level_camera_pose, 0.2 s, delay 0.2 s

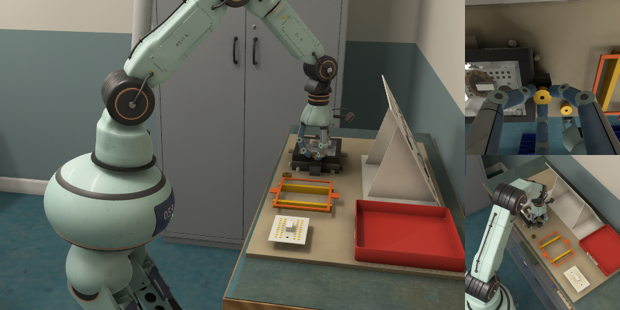R 245 540 1536, 0 100 0, -69 0 -72, 21, tips 0 -19 146, 16 10 146, -16 9 146. Base. Camera 617, 0 33 94, 100 -1 0
R561635634500600500431500428021t500500500i500500500m500500500 B500500500

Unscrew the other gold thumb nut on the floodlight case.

R561635634501600500511500401006t500521489i475485483m525486483
